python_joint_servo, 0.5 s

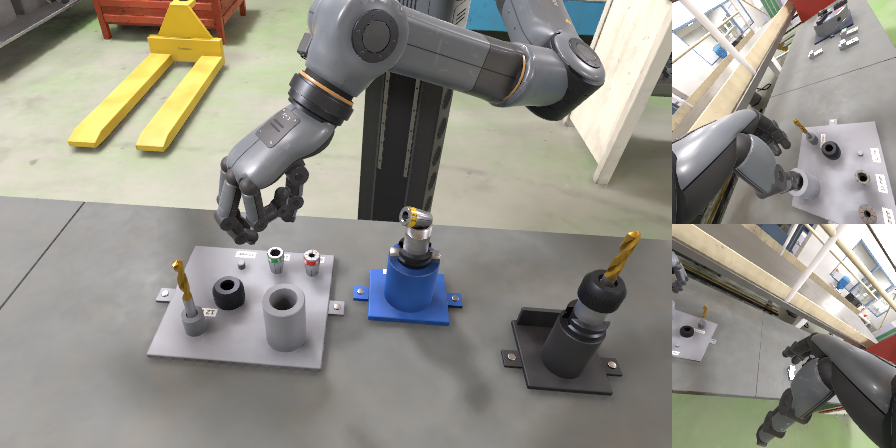R joints 62 72 -21 99 -108 96 -148, 560 -230 344, 0 0 -100, 100 0 0, 96, tips 17 -13 122, 29 106 124, 6 107 125, -18 107 121. L joints 56 44 -36 90 59 -75 16, 696 148 178, -1 0 -100, -88 47 1, 34, tips 17 -21 123, 26 -72 125, 6 -72 124, -13 -40 66. Torso joints 671. Base. Camera 1011 411 519, -66 -37 -65, -50 87 2
right.servo_j([1.075, 1.260, -0.371, 1.734, -1.885, 1.667, -2.576])
right.gripper.move(0.096)
right.move_thumb(0.017, -0.013, 0.122)
right.move_index(0.029, 0.106, 0.124)
right.move_middle(0.006, 0.107, 0.125)
right.move_ring(-0.018, 0.107, 0.121)
left.servo_j([0.981, 0.776, -0.630, 1.567, 1.032, -1.303, 0.273])
left.gripper.move(0.034)
left.move_thumb(0.017, -0.021, 0.123)
left.move_index(0.026, -0.072, 0.125)
left.move_middle(0.006, -0.072, 0.124)
left.move_ring(-0.013, -0.040, 0.066)
torso.move(0.671)
base.move(0.000, 0.000, 0.000)

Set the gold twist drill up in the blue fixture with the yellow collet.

right.servo_j([1.076, 1.259, -0.371, 1.734, -1.885, 1.668, -2.575])
left.servo_j([1.194, 0.502, -0.745, 1.116, 1.007, -1.173, 0.159])
left.gripper.move(0.035)
left.move_thumb(0.017, -0.021, 0.124)
left.move_ring(-0.013, -0.041, 0.066)
